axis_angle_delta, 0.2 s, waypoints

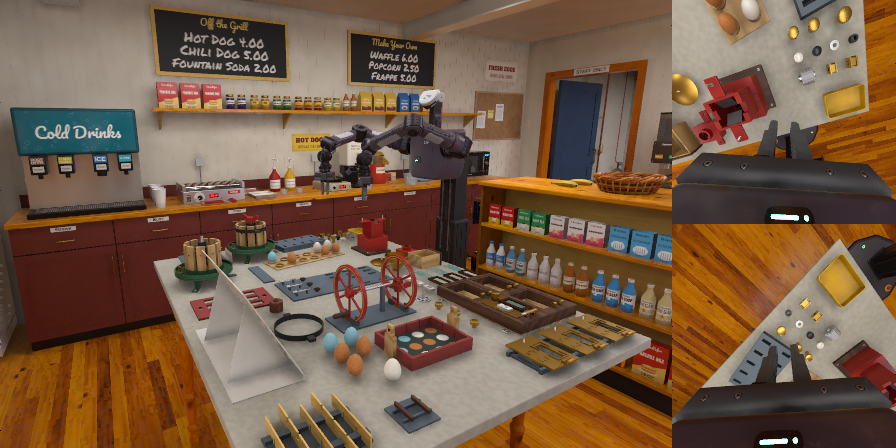R 598 -299 271, 0 0 -100, -78 63 0, 18. L 477 -64 261, -1 1 -100, -36 -93 0, 18. Base. Camera 1651 1831 621, -45 -86 -22, -88 47 -1

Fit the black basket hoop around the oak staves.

right position: 0.0 0.0 0.0; rotation: -0.75 0.66 0.08 0.1
left position: 0.0 0.0 0.0
base: -0.8 6.0 -5.7
